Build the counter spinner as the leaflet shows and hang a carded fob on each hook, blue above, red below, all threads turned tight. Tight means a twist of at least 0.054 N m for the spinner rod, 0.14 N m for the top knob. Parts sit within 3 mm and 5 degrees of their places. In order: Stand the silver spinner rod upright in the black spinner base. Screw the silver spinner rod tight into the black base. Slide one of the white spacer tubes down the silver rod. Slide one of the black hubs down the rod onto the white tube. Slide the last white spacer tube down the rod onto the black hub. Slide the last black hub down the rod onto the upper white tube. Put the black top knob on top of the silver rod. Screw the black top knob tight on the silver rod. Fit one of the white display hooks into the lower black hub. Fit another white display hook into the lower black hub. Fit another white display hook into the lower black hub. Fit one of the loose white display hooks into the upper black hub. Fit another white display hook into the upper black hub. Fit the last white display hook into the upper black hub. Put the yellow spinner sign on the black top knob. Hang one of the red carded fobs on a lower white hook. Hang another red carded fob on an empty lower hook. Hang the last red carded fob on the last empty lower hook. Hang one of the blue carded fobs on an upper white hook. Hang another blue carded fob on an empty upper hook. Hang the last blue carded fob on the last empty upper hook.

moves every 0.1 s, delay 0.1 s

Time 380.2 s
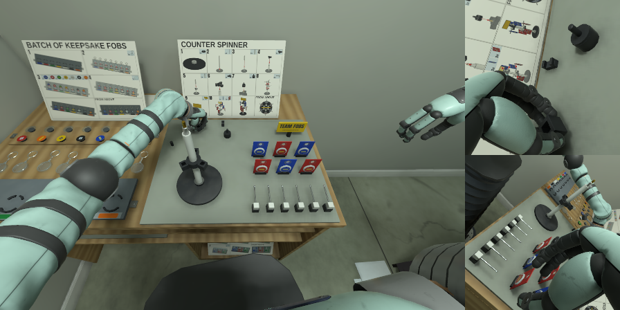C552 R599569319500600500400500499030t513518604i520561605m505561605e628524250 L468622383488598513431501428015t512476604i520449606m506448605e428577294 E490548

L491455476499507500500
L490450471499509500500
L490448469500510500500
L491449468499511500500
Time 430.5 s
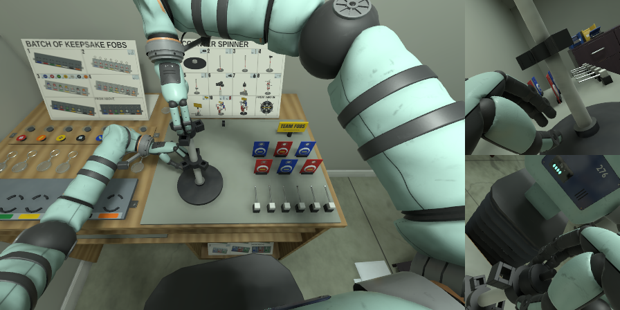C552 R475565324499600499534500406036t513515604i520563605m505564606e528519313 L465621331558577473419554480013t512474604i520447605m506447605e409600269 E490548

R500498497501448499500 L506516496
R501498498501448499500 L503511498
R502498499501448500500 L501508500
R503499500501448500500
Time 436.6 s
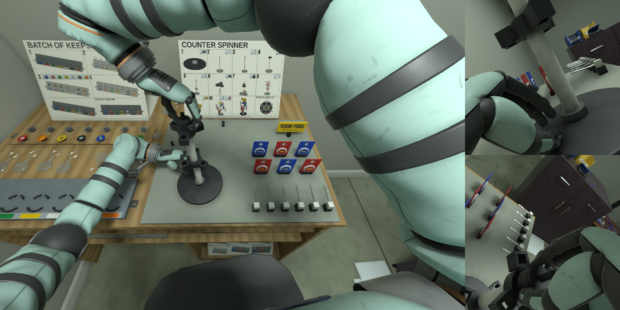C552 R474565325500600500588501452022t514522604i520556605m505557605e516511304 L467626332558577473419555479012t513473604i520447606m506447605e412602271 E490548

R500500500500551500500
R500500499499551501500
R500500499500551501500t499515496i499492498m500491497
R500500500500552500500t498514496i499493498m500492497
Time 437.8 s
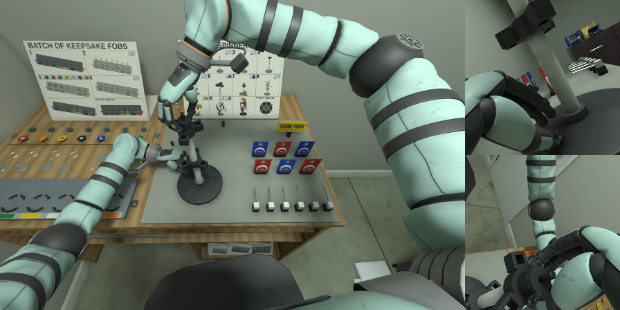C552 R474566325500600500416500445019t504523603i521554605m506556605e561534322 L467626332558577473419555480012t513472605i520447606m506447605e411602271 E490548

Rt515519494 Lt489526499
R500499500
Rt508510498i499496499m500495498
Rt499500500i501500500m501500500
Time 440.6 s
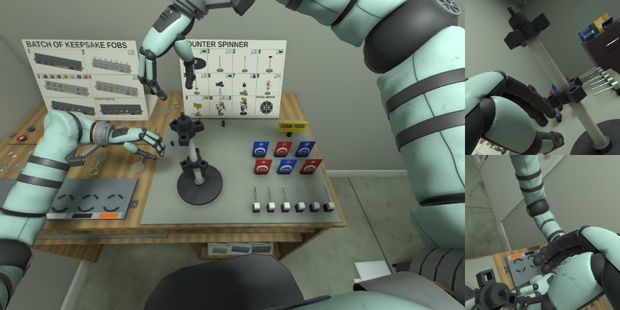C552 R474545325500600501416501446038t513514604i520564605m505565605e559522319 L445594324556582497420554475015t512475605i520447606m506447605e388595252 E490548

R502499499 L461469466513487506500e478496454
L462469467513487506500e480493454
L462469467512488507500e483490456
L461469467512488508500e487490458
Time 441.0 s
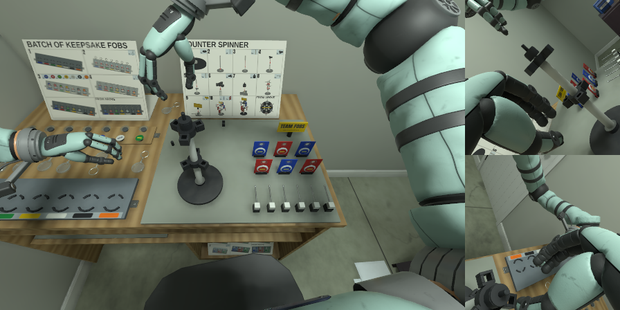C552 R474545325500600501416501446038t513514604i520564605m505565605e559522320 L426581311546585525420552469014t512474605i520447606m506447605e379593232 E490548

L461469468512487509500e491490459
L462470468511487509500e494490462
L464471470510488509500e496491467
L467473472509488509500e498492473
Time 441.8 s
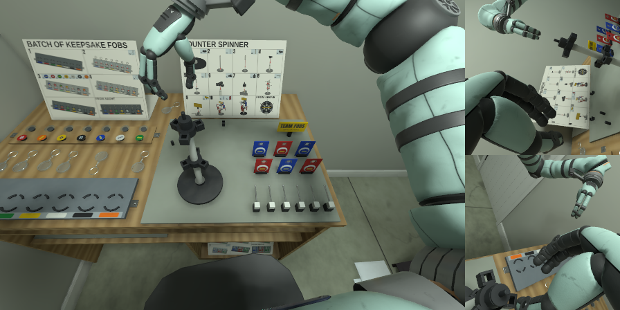C552 R474545325500600501416501446038t513514604i520564605m505565605e559522320 L397559290511580559421543456014t512474605i520447606m506447605e376586208 E490548

hold
L501498499
hold
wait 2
R503498498 L503498499
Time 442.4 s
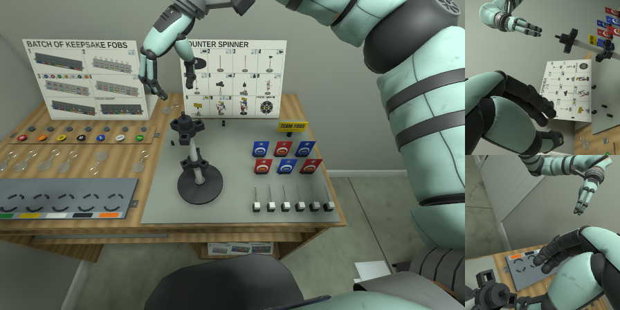C552 R474545325500600501416501446038t513514604i520564605m505565605e559522320 L396558289510580559421543455014t512474605i520447606m506447605e376586207 E490548

hold
L502498499
hold
hold
B499496499
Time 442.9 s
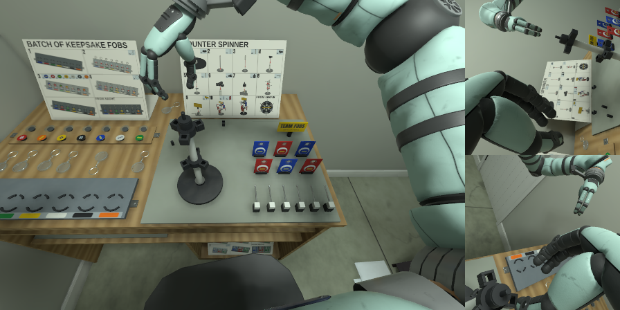C552 R475545325500600501416501446038t513514604i520564605m505565605e559522320 L396558289510580559421543455014t512474605i520447606m506447605e376586207 E490548

B498484495
B496472492
B495469491
B496476493
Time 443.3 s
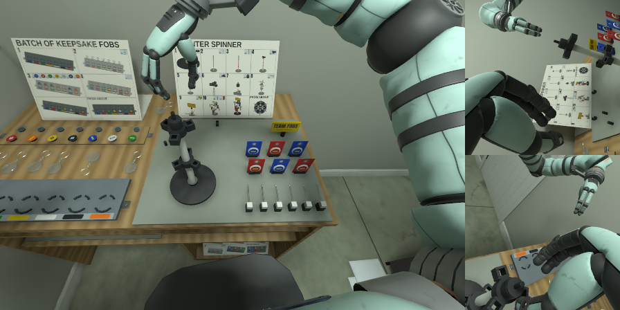C552 R476545325501600501416501446038t513514604i520564605m505565605e561522320 L398558289510580559421543455014t512474605i520447606m506447605e376586207 E490548

hold
hold
hold
hold
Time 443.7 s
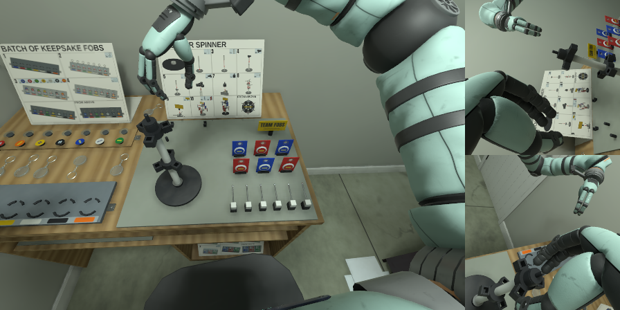C552 R474545325501600501416501446038t513514604i520564605m505565605e558522320 L395559289510580559421543455014t512474605i520447606m506447605e376586207 E490548

hold
hold
hold
hold
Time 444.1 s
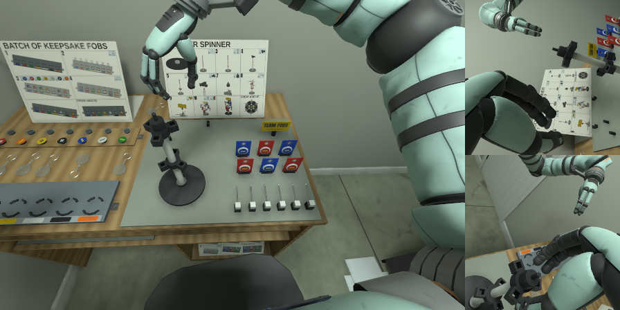C552 R475545325500600501416500446038t513514604i520564605m505565605e559522320 L397558289510580559421542455014t512474605i520447606m506447605e375586207 E490548

hold
hold
Ri500501500
Rt500497501i499505501m500494498
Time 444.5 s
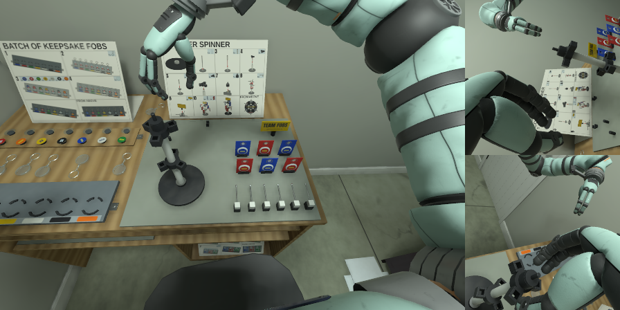C552 R475545325501600501416501446038t513514604i520564605m505565605e560522320 L396559289510580559421543455014t512474605i520447606m506447605e376586207 E490548

Rt500489501i497514501m499482487
Rt500481500i496518500m499473470
Rt500480498i495518498m500479464
Rt500485498i495512498m501490471
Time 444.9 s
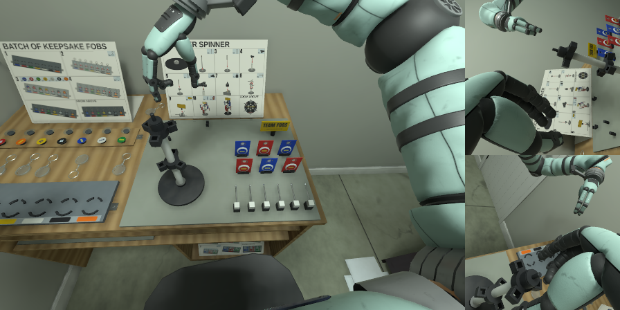C552 R475545325500600501416501446051t513497605i516583606m504539578e559522320 L396558289510580559421542455014t512474605i520447606m506447605e375586207 E490548

Rm501498488
Rm501499495
Rm500500497
R503499499t500506501i500498500
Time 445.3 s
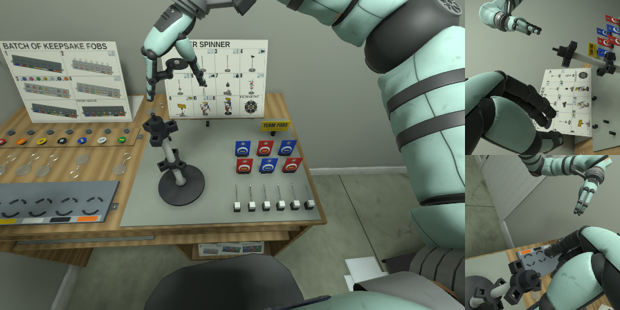C552 R475545325501600501416501446060t512489603i513587604m505536564e559522320 L396558289510580559421543455014t512474605i520447606m506447605e376586207 E490548

R505507497498502499500t500512501i500493501m500500499
R508517495496504498500t500516501i500488501
R512525494495506497500t500513500i500491499
R514531492494507497500t500513500i500494499
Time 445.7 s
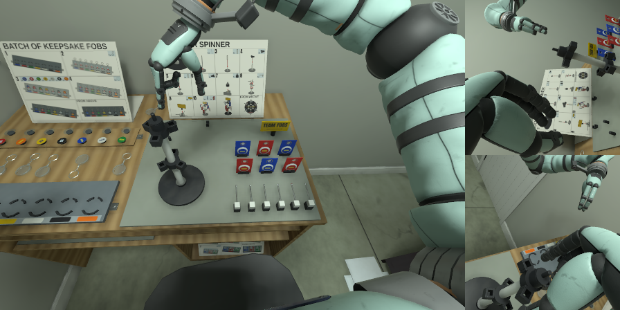C552 R478552323503600496413501451039t513504604i513575606m505536563e563526321 L396558289510580559421543455014t512474605i520447606m506447605e376586207 E490548

R515533492494507497500t500514500i500494499
R515532492494507497500t500513500i500490500
R514532492493507497500i500489500
R514532491493507497500t500502500i500489500
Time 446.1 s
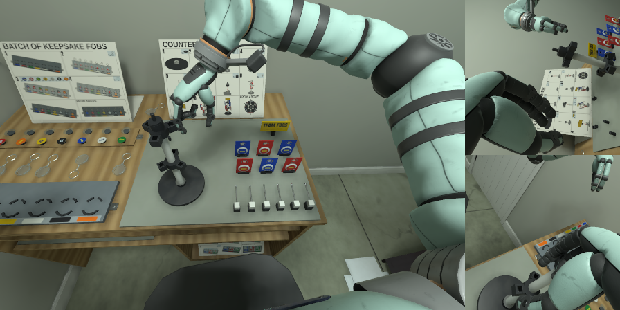C552 R483567320507599485408500461020t513518604i513565606m505536563e571535321 L396558289510580559421543455014t512474605i520447606m506447605e375586207 E490548

R514532492493507497500t500502500i500495500
R514533492493507497500t500500499
R515533492493507498500t501508498i501492498m500500498
R515532492493507498500t500499500i500498500m499500500
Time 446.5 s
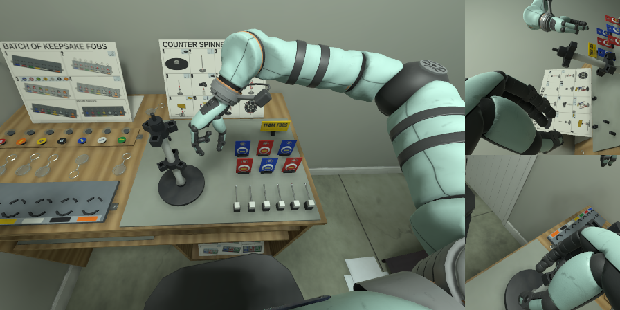C552 R489582316508596474404501471014t513521604i513559605m505536562e578545320 L396558289510580559421543455014t512474605i520447606m506447605e376586207 E490548

R515532492493507498500t501505499i501492498m500500499
R514533492493507498500t499497501i499502501m500500501
R514533492493507499500t500499501
R515533492492507499500
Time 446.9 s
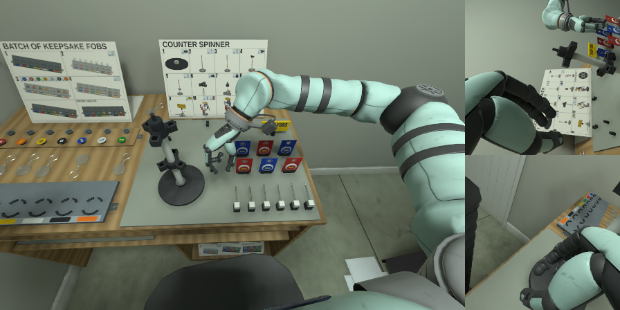C552 R495597312507593463402500482012t513521604i513556605m505536562e585554317 L396558289510580559421543455014t512474605i520447606m506447605e375586207 E490548

R515533492492507499500
R515532492493507499500
R514531492494507499500
R513531492494506500500
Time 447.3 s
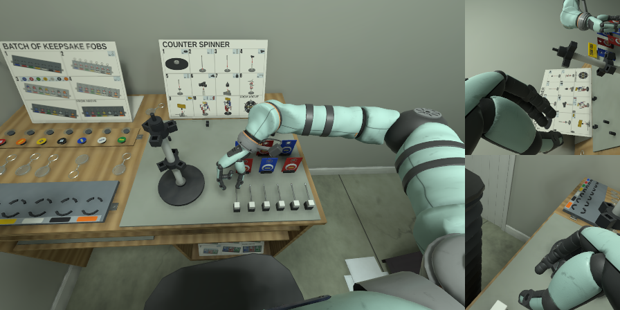C552 R501612309504588452400500492013t513521605i513558606m505536562e591563312 L396558289510580559421543455014t512474605i520447606m506447605e375586207 E490548

R509528491496504500500
R505523491
R502518491
R501514491
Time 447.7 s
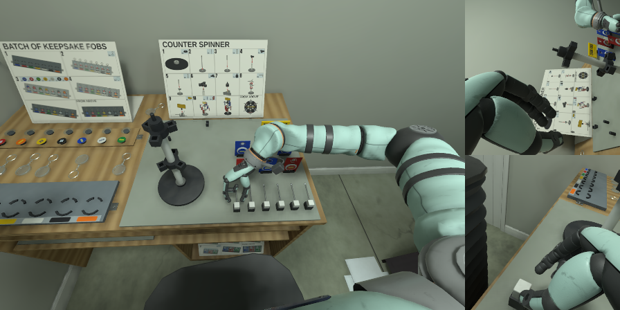C552 R503623305502586448400500496013t513521605i513558606m505536562e593569309 L396558289510580559421543455014t512474605i520447606m506447605e375586207 E490548

R501508494
hold
hold
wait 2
R502499499
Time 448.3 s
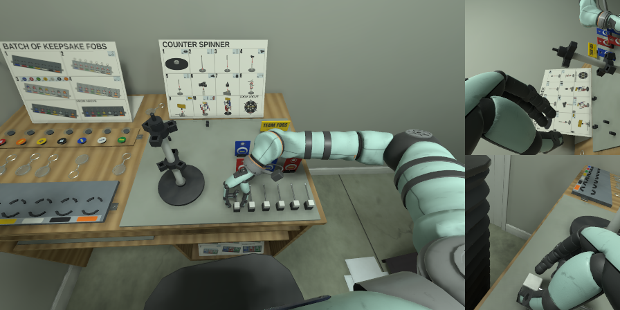C552 R503626304502586449400500496013t513521605i513558606m505536562e593571309 L396558289510580559421543455014t512474605i520447606m506447605e375586207 E490548

R504499499
hold
hold
hold
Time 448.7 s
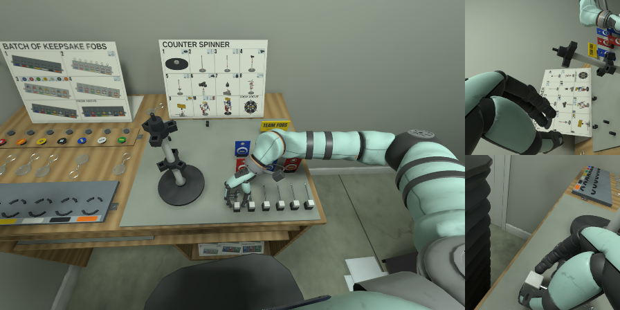C552 R504626304502586449400500496013t513521605i513558606m505536562e594571309 L396558289510580559421543455014t512474605i520447606m506447605e375586207 E490548

Rt500506500i501494500
hold
Ri501493500
Rt500505500i500494500
Rt500501499i500497499
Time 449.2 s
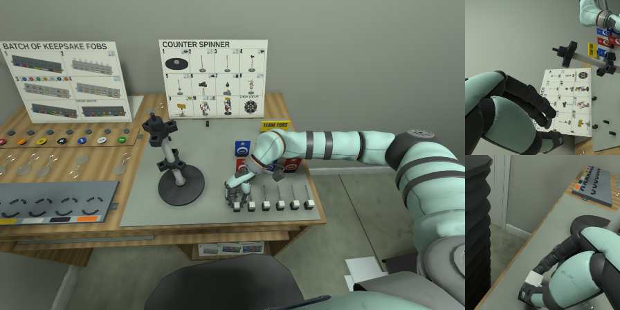C552 R504626304502586449400500496006t513526605i513552606m505536562e594571309 L396558289510580559421543455014t512474605i520447606m506447605e375586207 E490548

Rt501507498i501492497m500500499
Rt501513496i502487495m500500497
Rt501517494i502485494
R501493500m500500497
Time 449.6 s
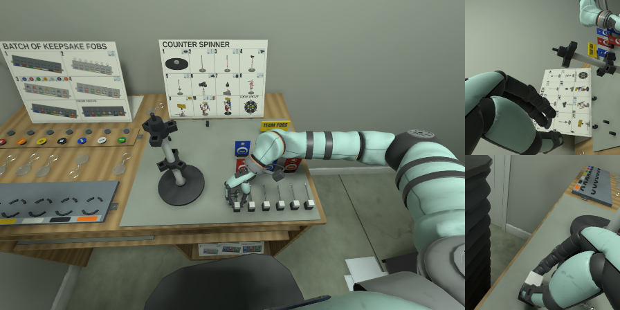C552 R504626304502586449400500496004t513527604i513550605m505536560e594571309 L396558289510580559421543455014t512474605i520447606m506447605e375586207 E490548

R501484500t502517494i503485494m500500497
R499475508i503484494
R495470522499500500500m500500497
R488467533
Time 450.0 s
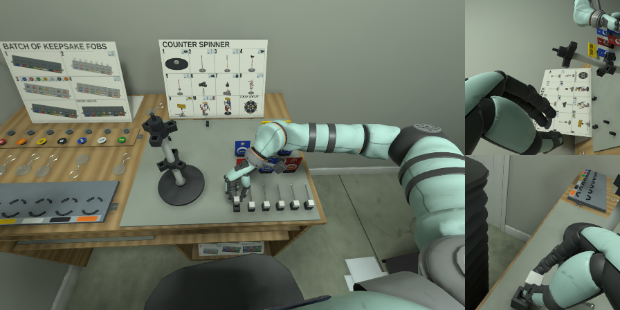C552 R503616309502586448400500496003t513527604i514550605m505537557e592566311 L396558289510580559421543455014t512474605i520447606m506447605e375586208 E490548

R478465537
R468464535m500500498
R462465531
R459465527
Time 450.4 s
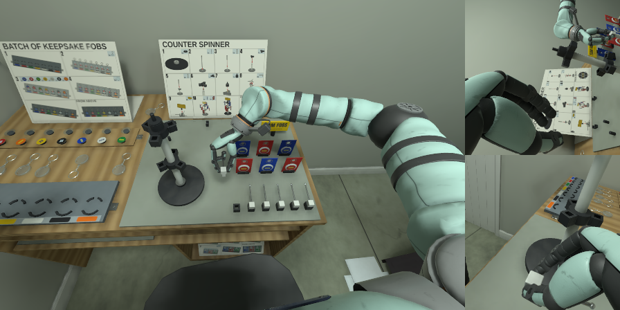C552 R490601324503585447400500496003t513527604i514550605m505537555e577559319 L396558289510580559421542455014t512474605i520447606m506447605e375586207 E490548

R458463523501500500500m500501498
R455469518
R451481511
R455492503501500501500
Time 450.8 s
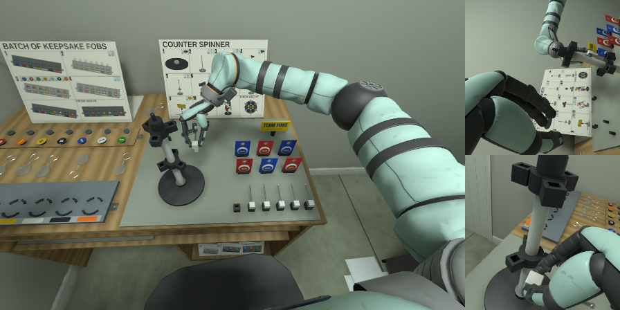C552 R470589333503585447400501495004t513527604i514550605m505538553e555552323 L396558289510580559421542455014t512474605i520447606m506447605e375586207 E490548

R465499496
R479501493
R493501495
hold
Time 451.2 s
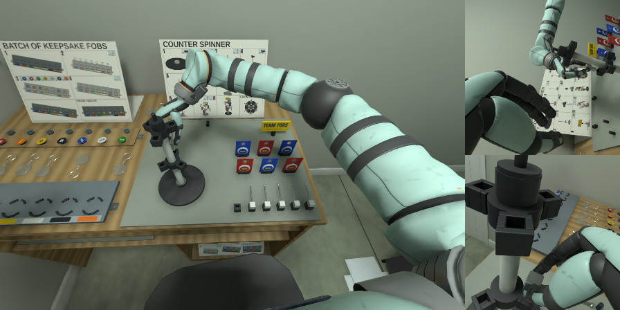C552 R459589331503585448400500495004t513527604i514550605m505538553e545552322 L396558289510580559421543455014t512474605i520447606m506447605e376586207 E490548

hold
hold
R500501499502502500500
R500502499504504500500
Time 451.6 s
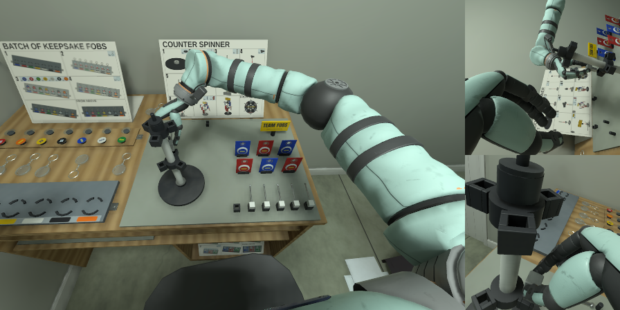C552 R459590331502586449400500496004t513527604i514550605m505538553e545552322 L396558289510580559421543455014t512474605i520447606m506447605e376586207 E490548

R502501499
hold
hold
hold
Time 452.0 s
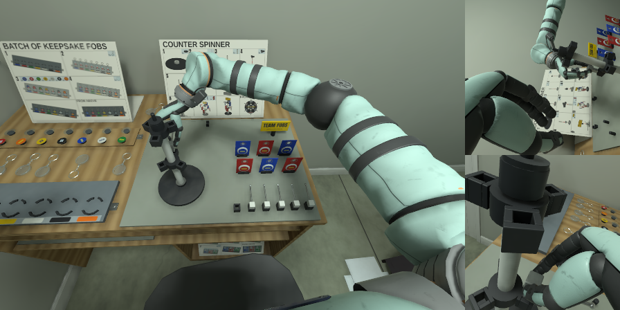C552 R459590332501587451400500499004t513527604i514550605m505538553e547552322 L396558289510580559421543455014t512474605i520447606m506447605e376586207 E490548

R501499498
R501499497501501500500
R501501498
R502503499500500500500
R502502499
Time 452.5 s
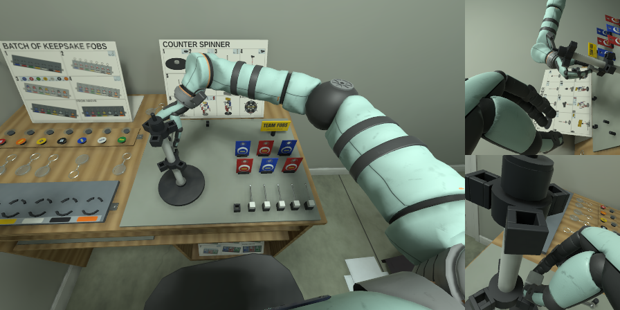C552 R459591331501588452400500499004t513527604i514550605m505538553e548552322 L396558289510580559421543455014t512474605i520447606m506447605e376586207 E490548

hold
hold
R501502499
R501505499
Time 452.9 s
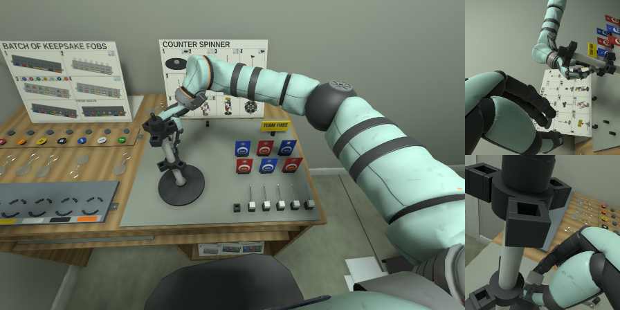C552 R459592331501587451400500499004t513527604i514550605m505538553e547553322 L396558289510580559421543455014t512474605i520447606m506447605e376586207 E490548

R502506499
R502505499500501501500
hold
R501500499500500500500
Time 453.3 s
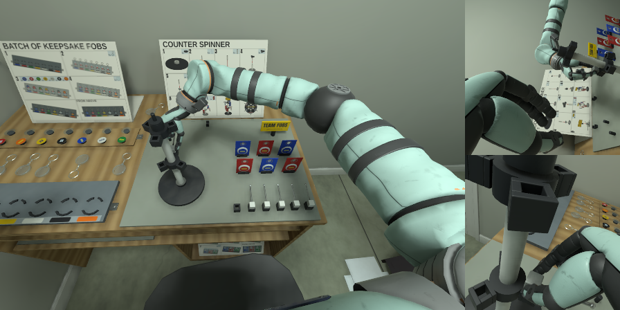C552 R459595331500587451400500500004t513527604i514550605m505538553e548555322 L396558289510580559421543455014t512474605i520447606m506447605e376586207 E490548

R501499499
hold
Rt502512497i501488496
Rt501504499i500496499
